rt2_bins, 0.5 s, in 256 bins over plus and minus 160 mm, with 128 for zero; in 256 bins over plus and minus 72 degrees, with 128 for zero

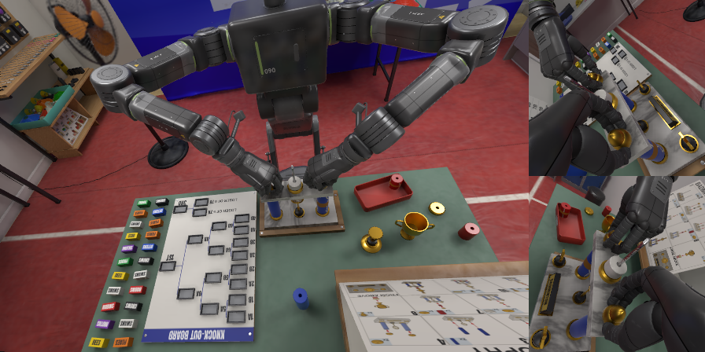R 447 -70 1067, 0 0 -100, 41 91 0, 21, tips 16 29 124, 24 64 125, 6 64 125, -9 41 58, -21 41 53. L 447 81 1066, 0 0 -100, 6 100 0, 21, tips 15 -28 124, 24 -65 125, 6 -64 125, -9 -41 57, -21 -40 52. Base. Camera 828 28 1641, -59 -15 -80, -1 98 -18

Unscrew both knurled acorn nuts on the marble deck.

0 128 128 128 128 128 188 240 127 128 128 128 128 128 128 128 128 127 129 127 128 129 127 128 127 128 129 128 187 239 128 128 128 127 130 127 128 128 128 127 127 128 128 128 128 128 128 128
